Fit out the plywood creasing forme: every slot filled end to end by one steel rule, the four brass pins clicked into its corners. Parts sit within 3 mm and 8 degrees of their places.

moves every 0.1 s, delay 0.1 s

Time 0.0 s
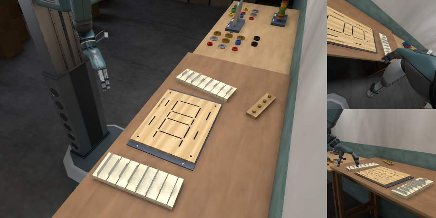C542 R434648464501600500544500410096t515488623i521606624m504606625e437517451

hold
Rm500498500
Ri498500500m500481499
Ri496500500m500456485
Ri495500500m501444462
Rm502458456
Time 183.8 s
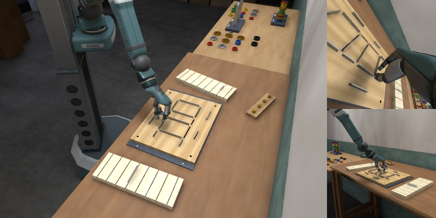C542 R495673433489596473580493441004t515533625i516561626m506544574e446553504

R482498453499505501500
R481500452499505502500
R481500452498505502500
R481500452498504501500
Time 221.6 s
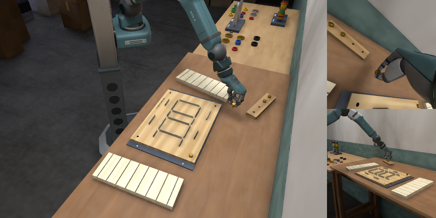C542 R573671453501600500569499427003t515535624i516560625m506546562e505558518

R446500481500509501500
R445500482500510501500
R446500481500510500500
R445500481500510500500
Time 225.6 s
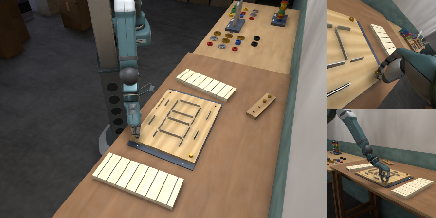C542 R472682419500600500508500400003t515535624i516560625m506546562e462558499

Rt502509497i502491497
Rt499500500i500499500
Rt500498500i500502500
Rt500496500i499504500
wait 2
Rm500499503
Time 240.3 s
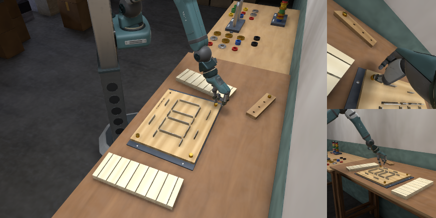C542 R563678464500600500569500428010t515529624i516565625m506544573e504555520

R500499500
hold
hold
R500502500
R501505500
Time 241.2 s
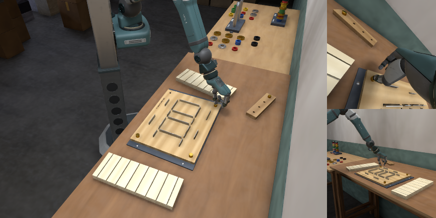C542 R563680464500600500569499428010t515529623i516565625m506544574e505557519

R500517500
R499509499
R499501499t502500502
R499494500
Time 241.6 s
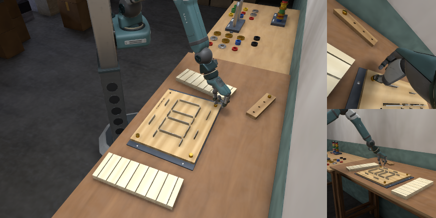C542 R563680464499600501569501428010t514529624i516565625m506544574e505557519

R499492500
hold
Rt500500499
hold
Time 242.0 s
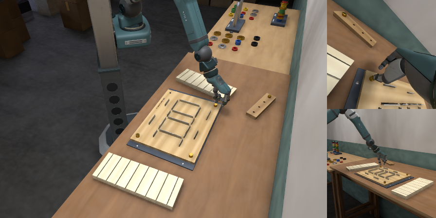C542 R563678464500600500569500428010t516529625i516565625m506544574e504555520

R501499500t499497499i499503500
R505491502500499500500
R512483504500498500500i500502500
R526482508500496500500t500499500
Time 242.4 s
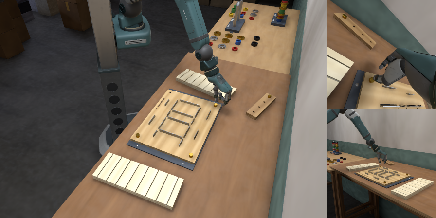C542 R564677464500600500570500428013t515527624i515567625m506544574e504554521

R540487512500494500500
R549494514500492500500
R552498516500492500500
R554500517500492500500
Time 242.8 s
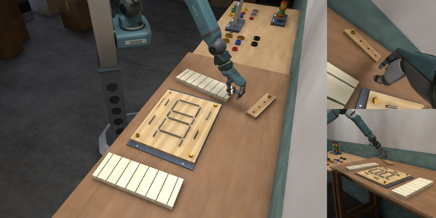C542 R579671468500600500576500435014t515526624i516567625m506544574e508555525

R554500517500492500500
R554500517500493499500
R554500517500493499500
R553501517500493499500
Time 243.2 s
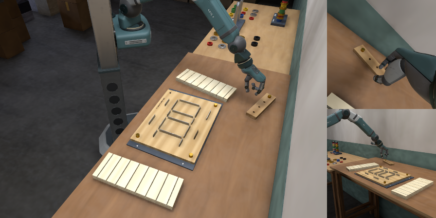C542 R604671476500600500583501445014t515526624i516567625m506544574e518564527

R551503517500494499500
R545508515500495499500
R536513512500496499500
R521516507499497499500
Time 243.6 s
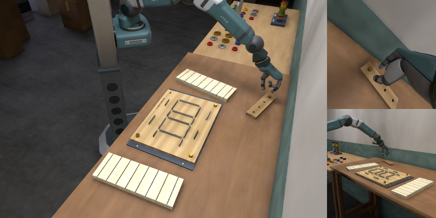C542 R623672482500600500587501452014t515526624i516567625m506544574e527579530

R508516503
R502511501
hold
hold
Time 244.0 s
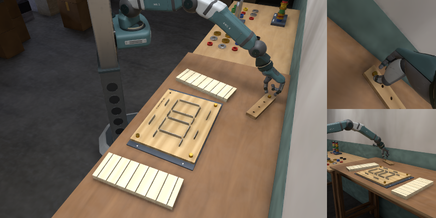C542 R629679484500600500589500454014t515526624i516567625m506544574e531588531

hold
R499504500
R499509500
R499510499
R500508499
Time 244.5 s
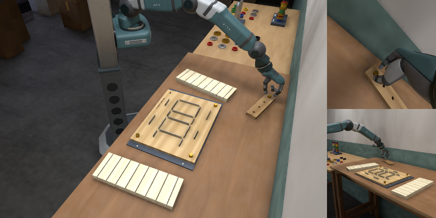C542 R628681484500600500589500454014t515526624i516567625m506544574e531589531

R500505500
hold
hold
Rt500504500i500495500
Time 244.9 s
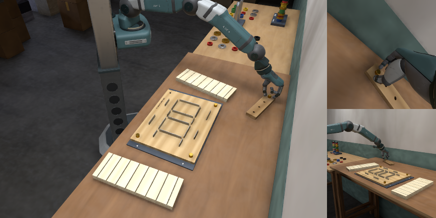C542 R628683484500600500589499454014t515526624i516567625m506544574e531591530

hold
Rt500504500i500495500
Rt500504500i500495500
Ri500495500
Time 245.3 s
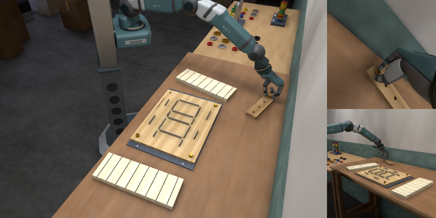C542 R628683484500600500589499454008t515530624i516562626m506544574e531590530

Rt500503500i500495500
Ri500496499
Rt501509497i502490496m500500498
Rt502516495i503484494m500500497
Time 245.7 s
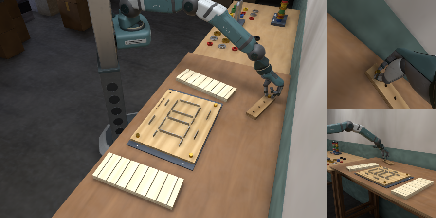C542 R628683483500600500589499454005t515531625i516559626m506544574e531590530

Rt502518493i503484493m500500497
Rt502518494i503483493m500500497
Rm500500497
Rm500500497
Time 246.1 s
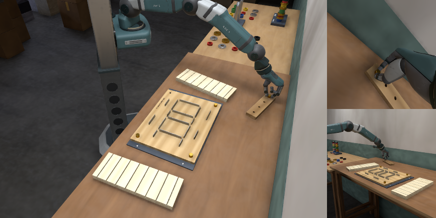C542 R628683483500600500589499454003t515533624i516558625m506544571e531590530

Rm500500497
hold
R500496500m500500497
R500491500
R500485500m500500497
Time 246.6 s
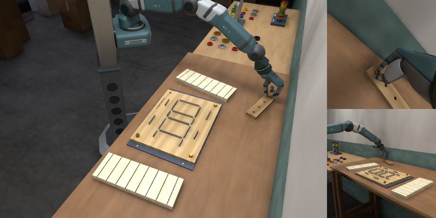C542 R628683483500600500589499454003t515533624i517558625m506544567e531590530

R500479500
R500477500m500501498
R500480500
R500487501
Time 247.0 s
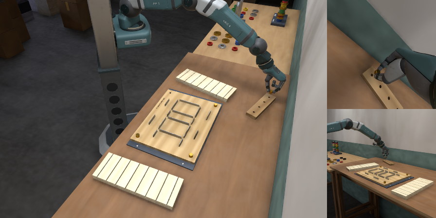C542 R628676483500600499589499454003t515533624i517558625m506544564e530585531

R500494500
R500498500
hold
hold
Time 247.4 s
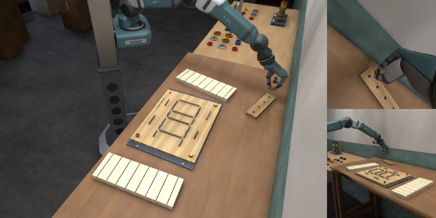C542 R628671483500600500589499454003t515533624i517558625m506545564e529583531

B496500496
B485500486
B469501472
R496498498 B455502458
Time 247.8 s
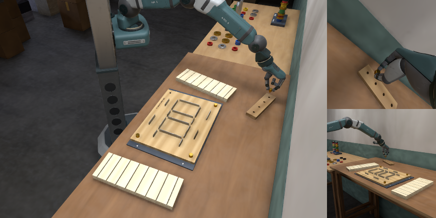C542 R626671481500600499588500453003t515533624i517558625m506545564e527583530

R496498498501501500500 B447503451
B446503451
R501500501500500500500 B450502456
B461502466
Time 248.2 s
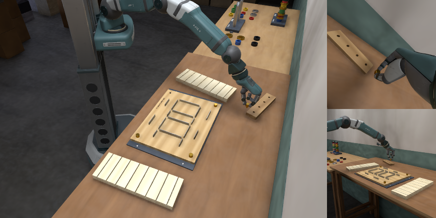C542 R586671450500600500580500440003t515533624i517558625m506545563e500583515

B475501477
R502501501
R504502502
hold
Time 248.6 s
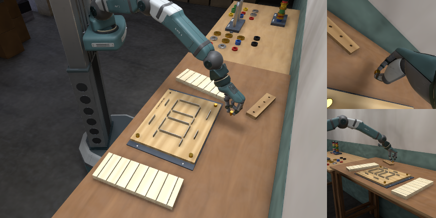C542 R571671440500600500576500435003t515533624i517558625m506545563e485583508

hold
Rt503518494i502483494m500500499
hold
hold
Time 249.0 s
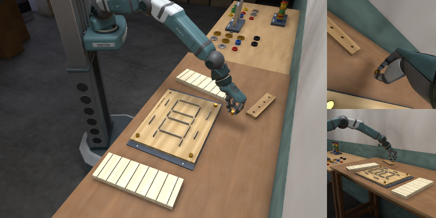C542 R572671441500600500577500436003t516533624i516558625m506545563e486583509

hold
R492500506
R483500513
R474499521
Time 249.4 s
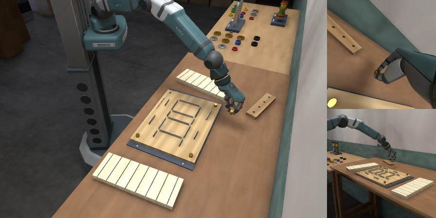C542 R570671443500600500577500436003t516533624i516558626m506545563e485581509

R466499527
R460499532
R457500534
R456500535
